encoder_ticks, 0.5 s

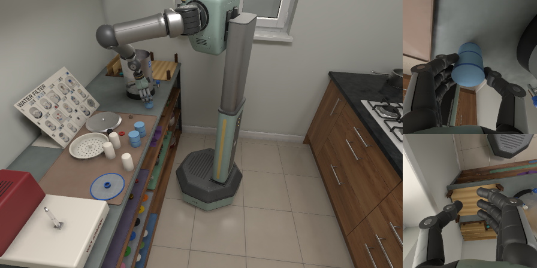R joints 141 66 -136 117 -84 17 27, 438 -403 1222, 0 -1 -100, -28 96 -1, 25, tips 0 -23 145, 23 21 147, 0 21 146, -23 20 146. L joints 81 40 -119 105 -56 -4 -80, 398 184 920, -17 -12 -98, 62 -78 -1, 49, tips 0 31 145, 23 -27 146, 0 -35 147, -23 -28 146. Torso joints 924. Base. Camera -443 1181 1723, 31 -69 -66, -90 -44 3
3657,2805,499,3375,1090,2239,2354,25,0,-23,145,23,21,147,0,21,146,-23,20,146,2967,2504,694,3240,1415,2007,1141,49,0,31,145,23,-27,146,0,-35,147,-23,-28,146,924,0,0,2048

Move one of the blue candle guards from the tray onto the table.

3658,2804,499,3375,1089,2239,2354,25,0,-22,145,23,21,147,0,21,146,-23,21,146,2946,2481,691,3211,1418,1995,1140,33,0,18,141,23,-24,145,0,-19,144,-23,-24,145,923,0,0,2048
